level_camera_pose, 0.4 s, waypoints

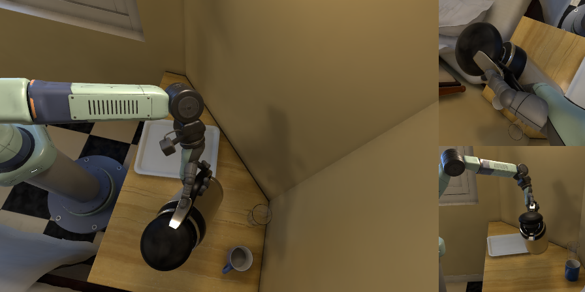R 51 608 134, 74 39 -55, -58 78 -23, 0, tips 95 69 72, 23 58 94, 5 49 87, -20 132 109, -24 37 54. Camera 983, 10 92 39, 99 -11 0
R513652284574539445442578477000t500500500i500500500m500500500r500500500l500500500

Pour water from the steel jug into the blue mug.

R523650292583540460447579469000t478517501i499495497m500495494r509508493
